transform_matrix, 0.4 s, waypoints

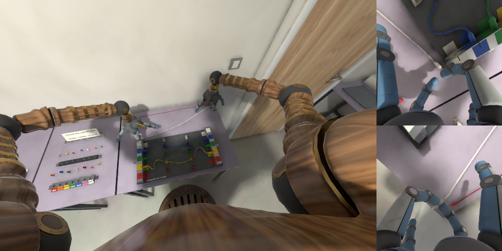R 728 -325 948, -1 0 -100, 99 10 -1, 3, tips 0 -12 161, 118 0 176, 0 11 161, -117 0 176. L 614 246 910, -10 -3 -99, -98 -19 10, 13, tips 0 17 162, 144 0 160, 0 -16 162, -146 0 157. Base. Camera 107 -15 1754, 52 -11 -85, -21 -98 0
right matrix: -0.101 0.995 -0.006 0.728 0.995 0.101 0.001 -0.325 0.001 -0.006 -1.000 0.948; gripper: 0.003; thumb: 0.000 -0.012 0.161; index: 0.118 0.000 0.176; middle: 0.000 0.011 0.161; ring: -0.117 0.000 0.176
left matrix: 0.190 -0.977 -0.097 0.614 -0.982 -0.189 -0.025 0.246 0.006 0.100 -0.995 0.910; gripper: 0.013; thumb: 0.000 0.017 0.162; index: 0.144 0.000 0.160; middle: 0.000 -0.016 0.162; ring: -0.146 0.000 0.157
base: 0.000 0.000 0.000

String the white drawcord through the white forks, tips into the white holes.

right matrix: -0.133 0.991 0.000 0.780 0.991 0.133 0.000 -0.329 0.000 0.000 -1.000 0.958; gripper: 0.000; thumb: 0.000 0.007 0.145; index: 0.116 0.000 0.177; middle: 0.000 -0.016 0.134; ring: -0.116 0.000 0.177
left matrix: 0.263 -0.956 -0.133 0.614 -0.965 -0.260 -0.038 0.232 0.002 0.138 -0.990 0.904; thumb: 0.000 0.016 0.162; index: 0.146 0.000 0.157
